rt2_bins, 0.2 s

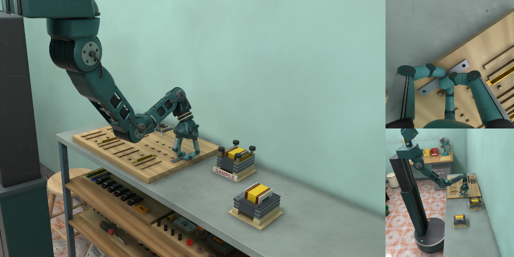R 504 75 27, -25 -3 -97, -58 81 12, 17, tips 0 -18 137, -11 -6 123, -17 10 137. Base. Camera -315 -943 665, 61 71 -36, 77 -64 5

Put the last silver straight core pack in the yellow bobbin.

0 128 128 133 128 128 128 252 128 128 128 128 128 128 128 128 128 128 128 128
